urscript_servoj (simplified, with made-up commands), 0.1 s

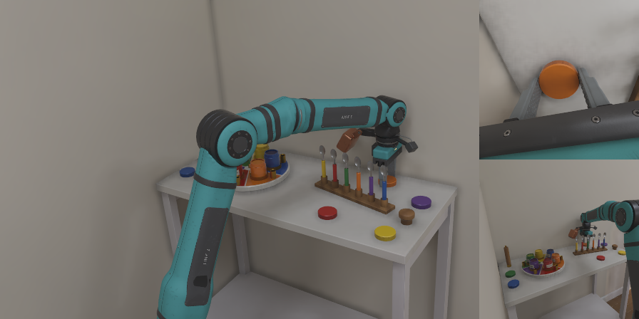R joints 61 18 86 0 76 -110, 436 -680 874, 0 0 -100, -75 66 0, 54. Base. Camera -1040 -204 1690, 91 -2 -42, -7 -99 -11
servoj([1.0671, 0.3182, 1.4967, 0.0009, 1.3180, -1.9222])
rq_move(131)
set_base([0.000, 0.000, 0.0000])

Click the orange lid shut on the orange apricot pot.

rq_move(158)
